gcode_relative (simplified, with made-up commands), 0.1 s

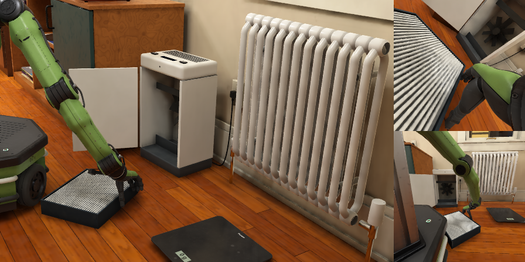R 76 -590 46, 6 -17 -98, 99 -9 8, 96, tips 15 -12 123, 21 104 124, 4 106 125, -13 107 122. Camera -1473 -1129 940, 92 17 -35, 20 -98 4

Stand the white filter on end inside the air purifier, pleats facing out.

G91 G1 X-5.2 Y-3.3 Z9.5 A0.1 B-0.7 C2.2 S96.0
